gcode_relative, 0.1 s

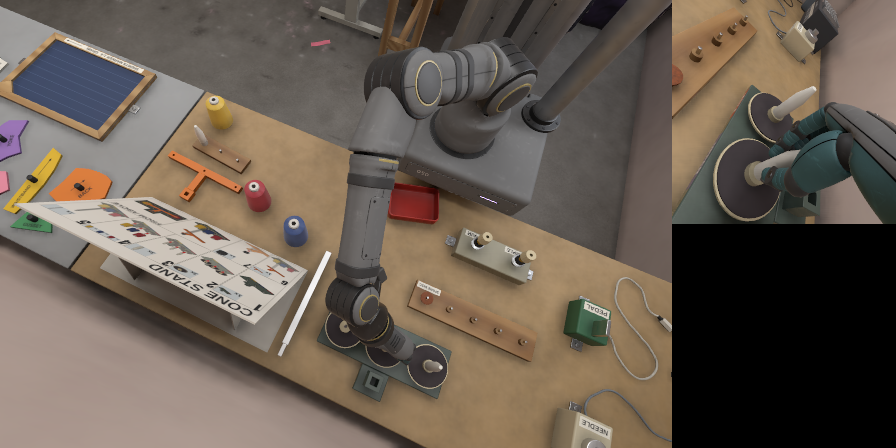R 549 23 72, 2 1 -100, 23 97 1, 11, tips 13 27 105, 18 49 105, 3 51 105. Base. Camera 620 -101 761, -35 -10 -93, -40 91 5

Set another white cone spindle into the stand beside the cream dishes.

G91 G1 X0.0 Y0.0 Z0.0 A0.0 B0.0 C-8.0 S0.0
